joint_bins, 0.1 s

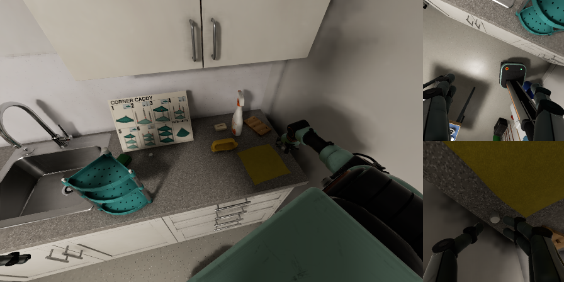R joints -1 54 62 42 -55 -50, 414 -716 63, 22 -33 -92, 84 55 0, 32, tips 0 -25 145, 12 24 146, -12 24 146. L joints -15 129 129 -68 54 -53, 380 351 349, 0 0 -100, 0 -100 0, 126, tips 0 75 145, 12 -74 147, -12 -74 147. Torso joints 934. Base. Head -32 48. Camera 119 -43 784, 57 -35 -74, -53 -85 0

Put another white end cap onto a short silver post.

128 128 128 128 128 128 65 128 128 128 128 128 128 128 128 128 128 128 128 128 128 128 255 128 128 128 128 128 128 128 128 128 128 128 128 128 128 128
